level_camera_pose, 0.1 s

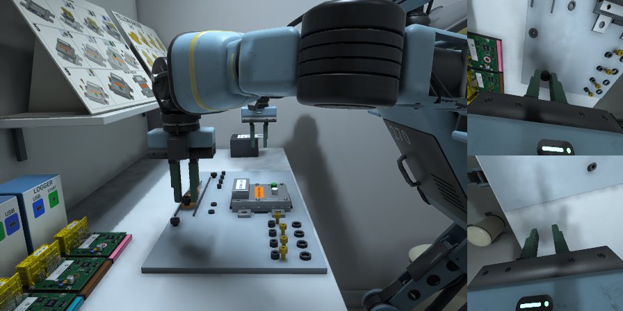R 76 215 1068, -1 100 0, -100 -1 6, 28. L -94 205 570, -1 100 0, 100 1 -7, 19. Base. Camera 308, -1 23 97, 100 4 0
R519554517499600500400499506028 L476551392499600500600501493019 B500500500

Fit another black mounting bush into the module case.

L486551402500600501600500493000
